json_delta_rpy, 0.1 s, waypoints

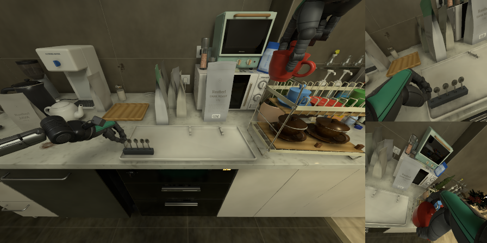R 441 -234 422, 6 -2 -100, 92 -38 6, 54, tips 14 10 124, 23 79 125, 6 79 125, -10 43 56, -22 42 51. L 519 263 95, 12 -34 -93, -99 -5 -11, 0, tips 15 -42 124, 23 -53 126, 6 -56 125, -10 -41 63, -21 -39 58. Base. Head 0 30. Camera 138 0 470, 81 0 -59, 0 -100 0

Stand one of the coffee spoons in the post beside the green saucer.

{"right": {"position": {"x": -1.0, "y": -0.2, "z": 0.5}, "rotation": {"roll": -0.1, "pitch": 0.0, "yaw": 0.5}, "grip": 0.41, "thumb": {"thumb_x": 1.7, "thumb_y": 23.0, "thumb_z": -3.0}, "index": {"index_x": -1.0, "index_y": -10.3, "index_z": -1.8}, "middle": {"middle_x": -0.2, "middle_y": -12.6, "middle_z": -2.9}, "ring": {"ring_x": -0.1, "ring_y": 0.2, "ring_z": -0.3}, "little": {"little_x": 0.6, "little_y": -0.8, "little_z": 0.8}}, "left": {"position": {"x": 0.0, "y": 0.0, "z": 2.0}, "rotation": {"roll": 0.3, "pitch": -0.6, "yaw": -0.6}, "thumb": {"thumb_x": 2.0, "thumb_y": -16.0, "thumb_z": -6.0}, "index": {"index_x": -1.9, "index_y": 7.3, "index_z": -3.0}, "middle": {"middle_x": -0.5, "middle_y": 7.6, "middle_z": -3.8}, "ring": {"ring_x": 0.0, "ring_y": 0.0, "ring_z": -3.9}, "little": {"little_x": 1.0, "little_y": -1.0, "little_z": -3.0}}, "base": {"forward": 0.2, "left": 0.8, "turn_left": 0.0}, "head": {"pan": 0.6, "tilt": 0.8}}
